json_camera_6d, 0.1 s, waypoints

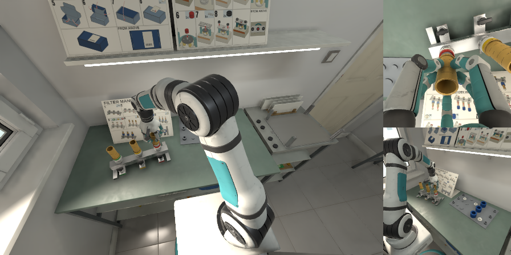R -213 55 783, 0 66 75, -69 -55 48, 31, tips 0 -23 147, 22 -7 146, 13 19 147, -14 19 146, -23 -8 147. Base. Camera 817, 0 -66 -75
{"arm": {"position": [-0.213, 0.055, 0.783], "rotation": [-0.728, 0.517, -0.450, -0.686, -0.545, 0.482], "gripper": 0.031, "thumb": [0.000, -0.023, 0.147], "index": [0.022, -0.007, 0.146], "middle": [0.013, 0.019, 0.147], "ring": [-0.014, 0.019, 0.146], "little": [-0.023, -0.008, 0.147]}, "base": [0.000, 0.000, 0.000]}

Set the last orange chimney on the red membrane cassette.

{"arm": {"position": [-0.213, 0.067, 0.796], "rotation": [-0.733, 0.509, -0.451, -0.680, -0.555, 0.479], "gripper": 0.016, "thumb": [0.000, -0.017, 0.145], "index": [0.015, -0.005, 0.143], "middle": [0.006, 0.011, 0.142], "ring": [-0.009, 0.013, 0.143], "little": [-0.016, -0.005, 0.144]}, "base": [0.000, 0.000, 0.000]}
